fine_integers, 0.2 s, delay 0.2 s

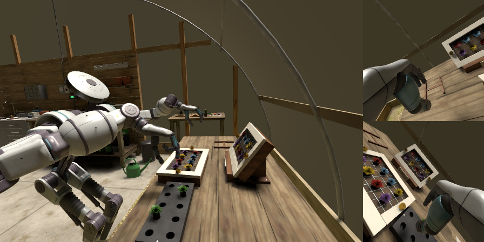R 729 -251 157, 26 -17 -95, 93 30 20, 31, tips 21 23 153, 22 94 154, 9 54 93. L 774 332 197, 34 5 -94, -93 -16 -34, 50, tips 21 -23 154, 33 -93 154, 9 -93 154. Base. Camera 950 -925 445, -22 96 -18, 98 21 -6
72854,-25054,15735,16946,22676,259,3056,2128,2296,15311,2159,9363,15438,852,5421,9296,77437,33213,19709,-21890,18414,-3286,5007,2093,-2280,15355,3337,-9341,15436,906,-9312,15449,0,0,0

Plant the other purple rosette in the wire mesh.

73450,-33114,17730,20192,19896,1630,3064,2133,2291,15311,2151,9316,15437,849,5438,9347,77441,33195,19668,-21891,18411,-3267,5031,2109,-2263,15357,3335,-9347,15433,902,-9368,15444,3,3,-1
